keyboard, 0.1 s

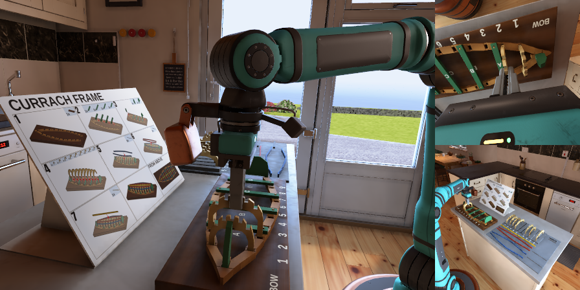R 39 203 457, 0 100 0, -21 0 -98, 5. Camera 309, 1 23 97, 100 -3 0

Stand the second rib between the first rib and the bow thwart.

> w1 x5
